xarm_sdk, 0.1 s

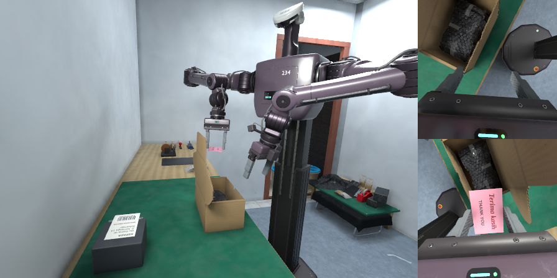R 380 -139 261, 16 11 -98, 67 -74 2, 60. L 373 71 198, 5 -29 -96, -99 14 -9, 92. Base. Camera 950 431 442, -67 -72 -18, -74 68 3
right.set_servo_cartesian([380.0, -139.4, 261.2, 178.6, -10.9, 42.6])
right.set_gripper_position(462)
left.set_servo_cartesian([373.4, 70.5, 197.6, -174.7, -16.0, -99.5])
left.set_gripper_position(710)
base.move(0.0, 0.0, 0.0)

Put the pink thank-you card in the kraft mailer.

right.set_servo_cartesian([398.2, -101.3, 230.7, 177.9, -10.8, 49.2])
right.set_gripper_position(423)
left.set_servo_cartesian([373.5, 70.7, 197.4, -174.7, -16.0, -99.5])
base.move(0.1, 0.1, 0.0)
